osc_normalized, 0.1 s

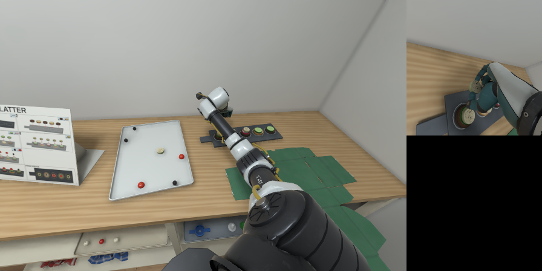R 473 -641 70, 1 0 -100, 30 -95 0, 17, tips 17 25 106, 17 68 108, 6 45 63, -10 43 56, -22 41 51. Base. Head -46 40. Camera 71 -67 586, 50 -55 -67, -72 -69 3

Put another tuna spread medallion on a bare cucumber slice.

[-0.110, -0.097, 0.002, 0.002, 0.008, -0.105, 0.97, 0.000, 0.000, 0.000, 0.000, 0.000, 0.000, 0.000, 0.000, 0.000, 0.000, 0.000, 0.000, 0.000, 0.000, 0.000, 0.000, 0.000, 0.000, 0.000, 0.000]
